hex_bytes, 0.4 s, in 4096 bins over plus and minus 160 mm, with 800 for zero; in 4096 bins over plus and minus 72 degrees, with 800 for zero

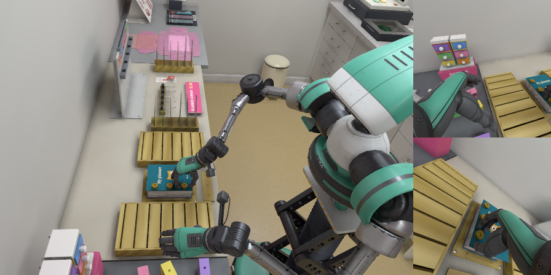R 0 965 829, 1 100 1, -100 1 3, 31, tips 15 24 125, 25 70 125, 5 69 126, -10 42 58, -22 40 53. L 6 830 526, -10 83 55, 99 1 16, 96, tips 15 12 123, 21 -106 124, 4 -106 125, -13 -107 122, -28 -104 102. Base. Camera 1001, 6 65 75, 100 -9 0

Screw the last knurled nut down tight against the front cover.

7E47FB8018127F93C6AB17FF8118017F38008007FE80D8008017FD8388037FD82E800800800800800800000800800800800800800800800800800800800800800800800800800
